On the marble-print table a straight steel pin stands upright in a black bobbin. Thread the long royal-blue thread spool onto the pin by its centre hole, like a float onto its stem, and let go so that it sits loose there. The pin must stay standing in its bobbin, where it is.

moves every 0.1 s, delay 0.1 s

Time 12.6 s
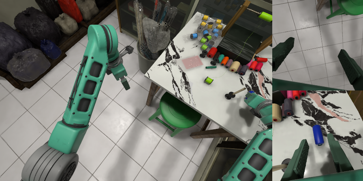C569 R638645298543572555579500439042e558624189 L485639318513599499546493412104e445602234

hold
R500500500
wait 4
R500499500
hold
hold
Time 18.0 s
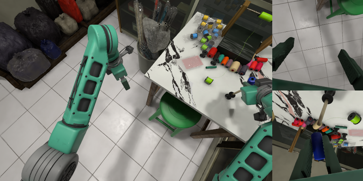C569 R613620305534570563409540505023e556624192 L485639318513599499546493412104e445601234

R496506499502504504500
R499504499
hold
hold
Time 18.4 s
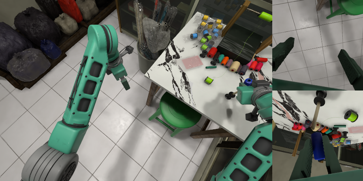C569 R612622304534570563407537509023e555625190 L485639318513599499546493412104e445601234

hold
R502502500
R504504500
R504505500
R503504500
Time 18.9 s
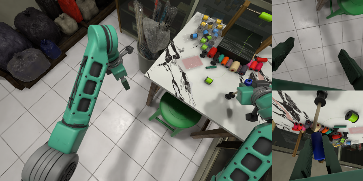C569 R613623304534570563408537509023e555625190 L485639318513599499546493412104e445602234

R502503499
R502502499
R502501499
R503501500
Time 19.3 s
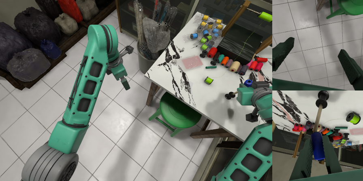C569 R614624304534570563407537509023e555625190 L485639318513599499546493412104e445602234

hold
R502500499501501501500
R502500499503506505500
R503500499505510509500
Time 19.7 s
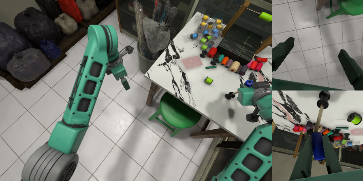C569 R615624304534570563407536511023e556625190 L485639318513599499546493412104e445602234

R503500499506513511500
R502500499507513512500
R502500499506513512500
R502501499506512511500
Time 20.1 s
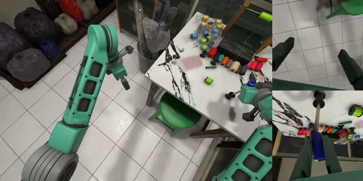C569 R616624303534569563406519530023e556625190 L485639318513599499546493412104e445602234

R502501500505511510500
R501502499505510509500
R501503499504508507500
R500504500503505505500
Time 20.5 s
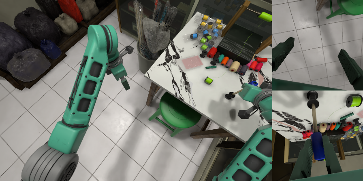C569 R617624303534569563411503545023e556626190 L485639318513599499546493412104e445602234

hold
R500501500
hold
hold
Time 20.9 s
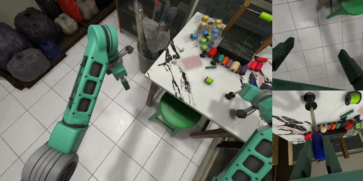C569 R617626303534569563412500547023e556626189 L485639318513599499546493412104e445602234

hold
R499500500499500500508
R499502501
R499505501
R499510500
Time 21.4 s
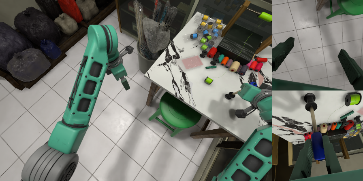C569 R617626303534570563412500547023e556626190 L485639318513599499546493412104e445602234

R499514499
R500518500
R500521500
R500522500
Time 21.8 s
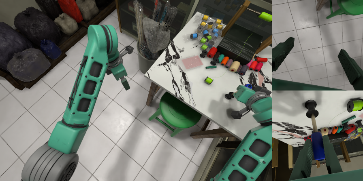C569 R616633303534570563412500547023e554627187 L485639318513599499546493412104e445602234

R500521500
R500517500
R500514500
R500510500
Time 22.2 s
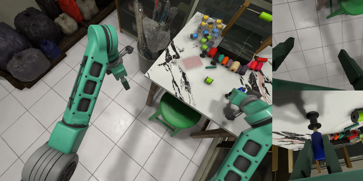C569 R616641303534570563412500547023e553629185 L485639318513599499546493412104e445601234

R500507500
R500505500
hold
hold
